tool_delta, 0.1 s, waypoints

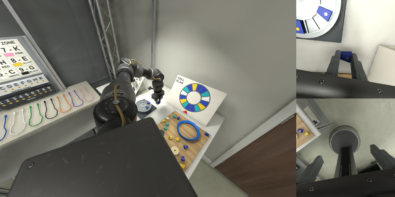R 268 388 -67, 0 100 0, 39 0 -92, 110. L 93 627 667, 10 99 9, 77 -13 62, 24. Base. Head 67 41. Camera 719, 0 66 75, 100 0 0

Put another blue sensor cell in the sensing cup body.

R500500500500500500500 L561468489499500499493 B500500500 E504499
